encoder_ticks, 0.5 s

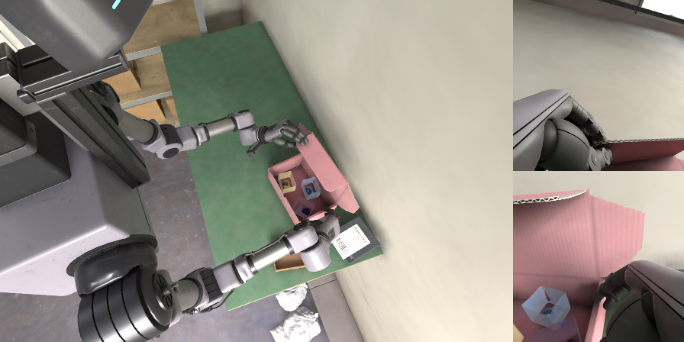R joints 3 -5 93 27 -57 12, 512 -126 97, 2 63 -78, 99 -11 -6, 65, tips 15 7 124, 24 87 126, 5 86 125, -11 40 66, -27 38 60. L joints 13 9 65 139 -63 -110, 558 93 229, 58 -80 -14, -24 0 -97, 2, tips 19 -44 123, 22 -60 126, 5 -63 130, -12 -43 56, -28 -40 51. Torso joints 634. Base. Camera 219 -311 1057, 17 41 -90, 90 -44 -3
2081,1996,3109,2353,1396,2189,65,15,7,124,24,87,126,5,86,125,-11,40,66,-27,38,60,2192,2148,2790,3633,1328,799,2,19,-44,123,22,-60,126,5,-63,130,-12,-43,56,-28,-40,51,634,0,0,2048

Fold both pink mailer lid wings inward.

2074,1994,3098,2357,1425,2166,49,5,23,123,24,87,126,5,86,125,-11,40,67,-27,38,59,2089,2155,3080,3410,1549,1165,16,18,-34,123,22,-67,125,5,-69,127,-12,-42,59,-28,-39,53,633,0,0,2048
